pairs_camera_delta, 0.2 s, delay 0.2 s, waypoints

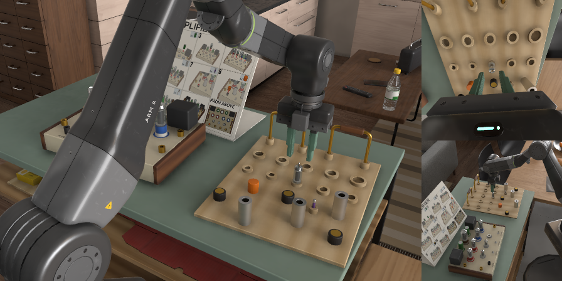R 200 27 995, -1 87 49, 89 23 -39, 34. Base. Camera 610, 1 -87 -49

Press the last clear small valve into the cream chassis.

position x=+0 y=+35 z=+20 rotation rx=-0.2 ry=+0.1 rz=+0.1 | base forward=+0 left=+0 turn_left=+0.0
